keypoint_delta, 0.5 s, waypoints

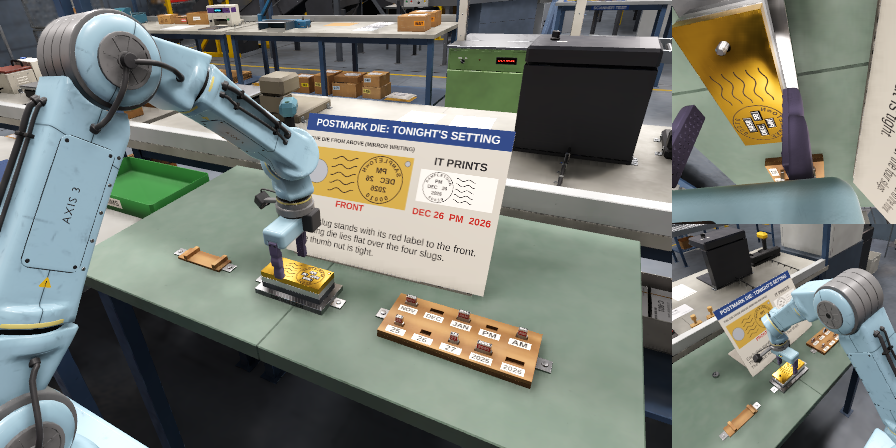R -96 471 707, 0 100 -1, 46 1 89, 66. Base. Camera 542, -3 51 86, 100 6 0

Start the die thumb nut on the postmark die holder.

R456488538554500520433499476 B500500500
